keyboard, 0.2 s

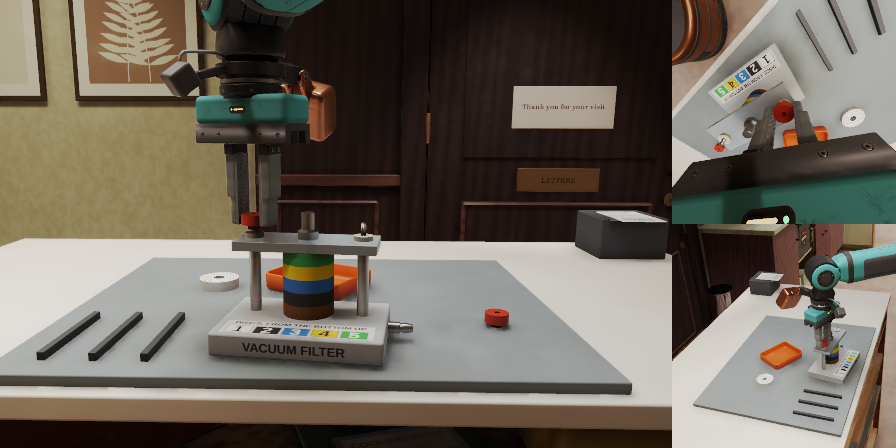R -86 87 572, 0 100 0, -89 0 46, 25. Base. Camera 231, 0 17 99, 100 0 0

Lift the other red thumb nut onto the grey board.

> q23 x25
